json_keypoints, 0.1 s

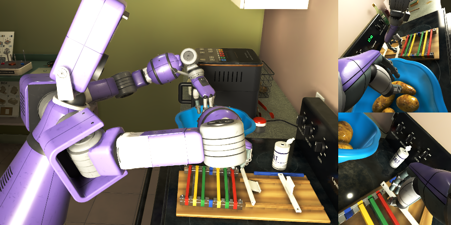R 559 -191 75, 4 -3 -100, 98 -19 5, 16, tips 14 32 125, 24 62 126, 7 62 125, -10 40 66. L 590 53 172, 0 0 -100, -4 100 0, 17, tips 15 -31 125, 24 -63 126, 6 -63 126, -10 -40 66. Base. Camera -136 -852 693, 49 77 -41, 84 -54 0
{"right": {"points": [553.5, -187.7, 194.7, 541.3, -188.1, 74.0, 576.2, -194.7, 75.8], "thumb": [14.4, 31.8, 124.7], "index": [24.2, 62.5, 125.7], "middle": [6.5, 62.1, 125.4], "ring": [-10.0, 40.2, 65.8]}, "left": {"points": [590.6, 53.5, 292.1, 589.7, 71.6, 172.0, 591.2, 34.4, 172.1], "thumb": [15.4, -30.9, 124.6], "index": [23.9, -62.9, 125.5], "middle": [5.8, -63.3, 125.7], "ring": [-10.1, -40.1, 66.1]}, "base": [0.0, 0.0, 0.000]}

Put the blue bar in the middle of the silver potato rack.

{"right": {"points": [579.9, -204.3, 193.7, 568.5, -206.7, 73.0, 604.2, -204.4, 74.8], "thumb": [14.6, 32.1, 124.8], "ring": [-10.0, 40.2, 65.0]}, "left": {"points": [590.9, 53.5, 291.3, 589.8, 71.9, 171.2, 591.3, 34.3, 171.4], "thumb": [15.5, -30.6, 124.6], "index": [23.5, -63.3, 126.0], "middle": [5.8, -63.5, 125.8], "ring": [-10.1, -40.0, 66.2]}, "base": [0.0, 0.1, 0.000]}
